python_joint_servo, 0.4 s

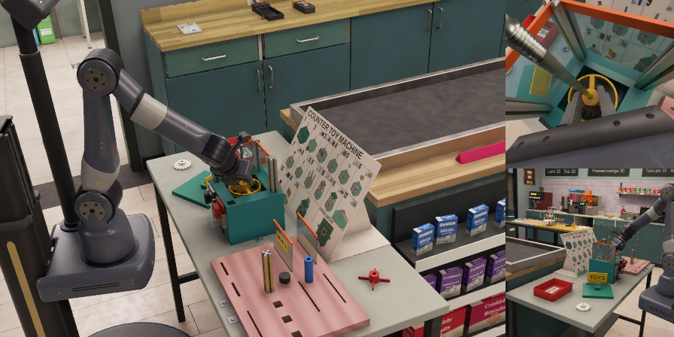R joints 9 17 109 52 49 -102, 461 72 931, 33 55 -77, 86 -51 0, 30. Torso joints 416. Base. Camera 376 -1390 1805, 7 87 -50, 99 -12 -7
arm.servo_j([0.156, 0.304, 1.910, 0.902, 0.862, -1.780])
arm.gripper.move(0.030)
torso.move(0.416)
base.move(0.000, 0.000, 0.000)

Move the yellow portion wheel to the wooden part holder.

arm.servo_j([0.156, 0.290, 1.902, 0.889, 0.873, -1.760])
arm.gripper.move(0.000)
